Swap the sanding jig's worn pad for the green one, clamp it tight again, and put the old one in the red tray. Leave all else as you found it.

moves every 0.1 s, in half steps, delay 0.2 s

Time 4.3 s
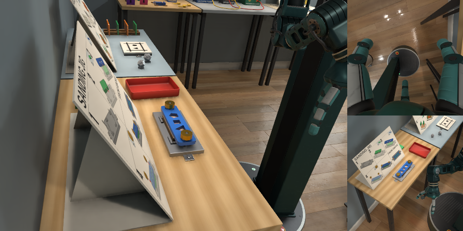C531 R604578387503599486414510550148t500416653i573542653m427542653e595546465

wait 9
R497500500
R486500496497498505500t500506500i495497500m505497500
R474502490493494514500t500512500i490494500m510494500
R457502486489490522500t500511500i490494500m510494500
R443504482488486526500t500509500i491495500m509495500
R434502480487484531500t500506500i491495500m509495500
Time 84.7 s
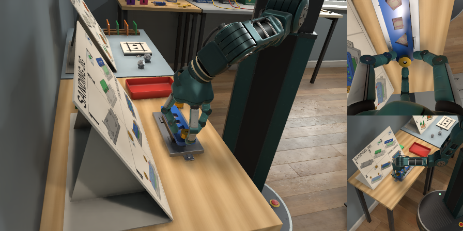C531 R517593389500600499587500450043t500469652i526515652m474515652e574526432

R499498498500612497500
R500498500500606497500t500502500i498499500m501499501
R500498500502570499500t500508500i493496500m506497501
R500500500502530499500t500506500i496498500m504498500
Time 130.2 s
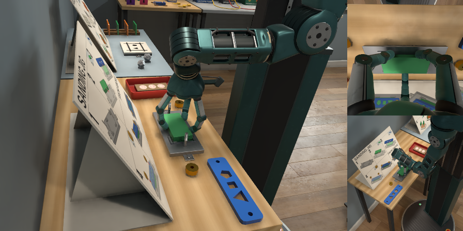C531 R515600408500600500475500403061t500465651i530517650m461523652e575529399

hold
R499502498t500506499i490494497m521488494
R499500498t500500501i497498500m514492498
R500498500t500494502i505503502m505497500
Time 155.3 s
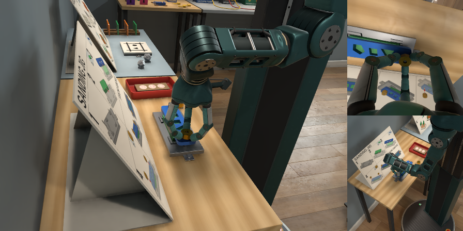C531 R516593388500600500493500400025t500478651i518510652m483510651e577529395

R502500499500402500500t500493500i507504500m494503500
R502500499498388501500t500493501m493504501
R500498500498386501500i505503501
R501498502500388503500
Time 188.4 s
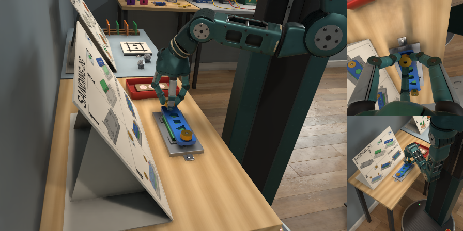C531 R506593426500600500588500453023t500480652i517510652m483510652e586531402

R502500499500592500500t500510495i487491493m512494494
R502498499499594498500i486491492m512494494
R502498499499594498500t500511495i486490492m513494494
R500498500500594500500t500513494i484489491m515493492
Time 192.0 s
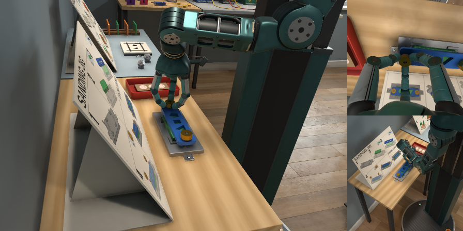C531 R506593426500600500475500403022t500480652i517510651m483510651e569528402

Rt500499500i501500500m499500500
Rt500499500i501501500m499501500
R502500499500480500500t500498499i501501499m499501499
R500500500500438500500t500498499i502501499m499501499
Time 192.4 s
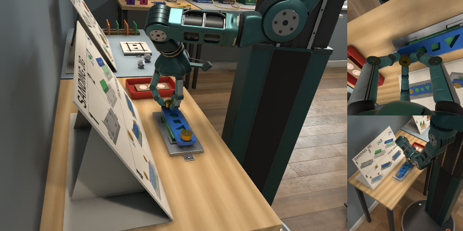C531 R506593426500600500442500418026t500479652i518511652m481511652e561526404

R500500500500400500500t500492500i507504500m494503500
R502500499501386502500m493504501
R502500499501384502500i505503501m495503501
R500498500501384502500
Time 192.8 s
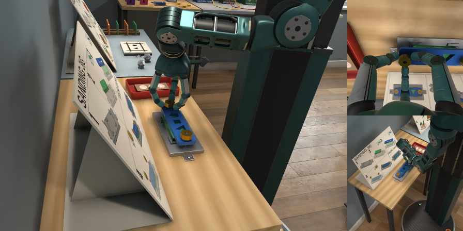C531 R506593426501600499489499401035t500473652i522513651m478513652e568528403

R498498501500386503500
R498498501500394503500
R498500501500406503500t500501500i499499500m502499500
R498500501500438503500t500507500i494497500m507496500
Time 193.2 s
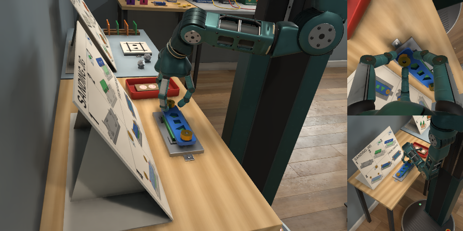C531 R507593426501600500565499424042t500470652i525515652m475515652e581530402

R501500502500472503500t500506500i496498500m504498500
R500498500t500509497i488493495m512493495
Rt500500501i499500500m501499500
R500500500500504500500t500502501i498499501m503498501
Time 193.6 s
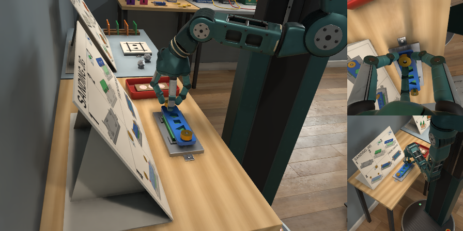C531 R507593426500600500588500453032t500476652i521512652m479512652e586531402

R500500500500510500500t500510496i488493494m513492494
R500500500500540500500t500527485i468481477m533481476
R500500500500574500500t500531480i464479470m537479468
R500498500500598500500t500525486i472484480m530483478
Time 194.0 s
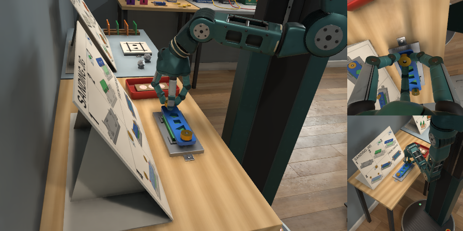C531 R507593426500600500585500448023t500479651i517510651m483510652e586531402

R498498501500610500500t500527484i470482477m532482475
R498498501502614499500t500530482i467481473m535480471
R500498500500614497500t500533479i464479469m538478466
R501498502499616498500t500532479
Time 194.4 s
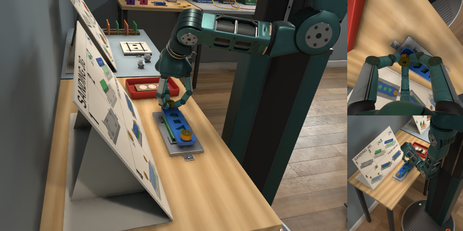C531 R506594426500600500531500405021t500480651i516509650m484509651e579530402

R501498502499616498500t500531480i466480471m536479469
R501498502499588498500t500516492i481489489m519489488
R501498502499544498500t500499500i499500500m500500501
Ri501500500m499500500
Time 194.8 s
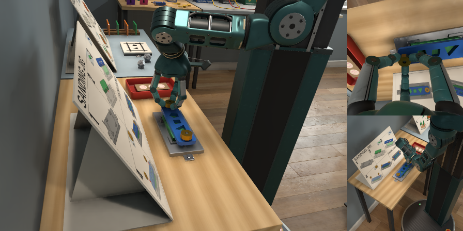C531 R506594426500600500452500412021t500480651i516509650m484509651e565527403

R503498500500498500500t500499500i501500500m499501500
R503500500500468500500t500499500i501500499m499500499
R503500500500424500500t500497500i502501499m499501499
R501500502500394500500t500493500i506504500m493504500
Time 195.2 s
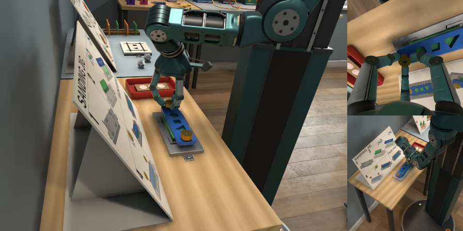C531 R506593426500600500445500417027t500477651i518510651m482511652e561525404

R502500499500384500500t500493501i508504501
R502500499501384502500t500496501i506503502
R502500499500384503500m497502501
R500500500500388503500
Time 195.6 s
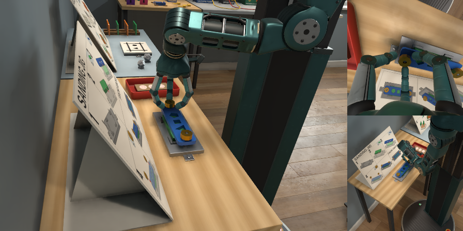C531 R506593426501600500515499401040t500471652i524514651m476514652e572529402

R498498501500396503500
R498498501500414503500t500503500i497498500m503498500
R497498500500448503500t500509500i492496500m508495500
R500500500500480503500t500502499i497498499m503498499
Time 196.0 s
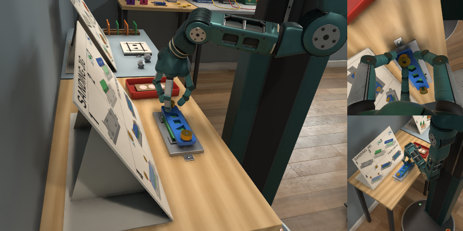C531 R506593426501600500580499440043t500470652i526515652m474515652e584530402

Rt500514495i483490492m517490492
R500500500500500500500t500503500i498499500m502499500
Ri502501502m498501502
Rt500510495i486492493m514492493
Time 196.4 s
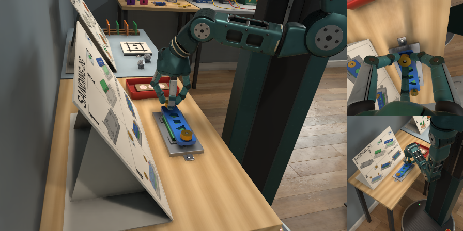C531 R507593426500600500588500453024t500479651i518510650m483510650e586531402

R500502500500510500500t500525485i467481476m532481476
R500502500500544500500t500529481i464479470m536479470
R500500500500576500500t500529481i464479470m535479470
R499500498500592500500t500531479i464479468m537479467
